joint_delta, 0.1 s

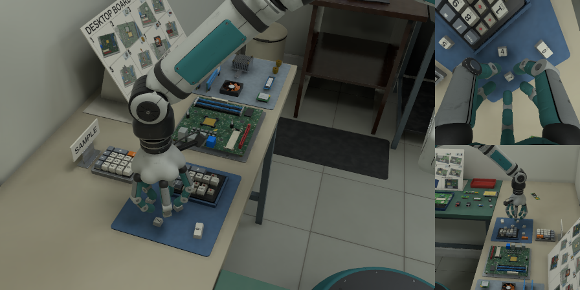R joints -31 62 73 2 46 -70, 598 336 59, -5 0 -100, -16 99 1, 44, tips 0 -30 147, 28 -9 147, 18 24 146, -17 24 147, -28 -9 147. Torso joints 778. Camera 206 845 749, 36 -68 -64, -87 -49 3

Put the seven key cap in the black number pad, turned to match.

R481512486478482534501t500500500i501500500m501501500r500500500l500500500
